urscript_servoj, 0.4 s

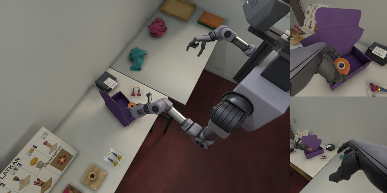R joints -1 47 124 86 -58 5, 442 -229 290, -8 64 -76, 87 42 25, 51, tips 15 2 125, 25 91 125, 5 43 74, -11 40 66, -27 38 60. L joints -7 -6 102 -35 -54 94, 487 299 111, 57 -21 -79, -29 -96 4, 35, tips 15 -12 124, 23 -78 126, 5 -45 63, -12 -43 56, -28 -40 51. Torso joints 556. Base. Camera 100 690 1243, 30 -39 -87, -72 -70 7
servoj([-0.0210, 0.8137, 2.1627, 1.5069, -1.0157, 0.0905]) # right
rq_move(121) # right
set_thumb([0.015, 0.002, 0.125]) # right
set_index([0.025, 0.091, 0.125]) # right
set_middle([0.005, 0.043, 0.074]) # right
set_ring([-0.011, 0.040, 0.066]) # right
set_little([-0.027, 0.038, 0.060]) # right
servoj([-0.1249, -0.1115, 1.7807, -0.6184, -0.9500, 1.6382]) # left
rq_move(163) # left
set_thumb([0.015, -0.012, 0.124]) # left
set_index([0.023, -0.078, 0.126]) # left
set_middle([0.005, -0.045, 0.063]) # left
set_ring([-0.012, -0.043, 0.056]) # left
set_little([-0.028, -0.040, 0.051]) # left
set_torso([0.556])
set_base([0.000, 0.000, 0.0000])

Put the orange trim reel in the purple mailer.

servoj([-0.0223, 0.8159, 2.1628, 1.5094, -1.0141, 0.0898]) # right
set_index([0.025, 0.091, 0.126]) # right
set_middle([0.005, 0.043, 0.075]) # right
servoj([0.1339, -0.0339, 1.4994, -0.4722, -0.9158, 1.5615]) # left
rq_move(203) # left
set_thumb([0.018, -0.030, 0.122]) # left
set_index([0.022, -0.060, 0.122]) # left
set_base([0.000, 0.000, 0.0002])
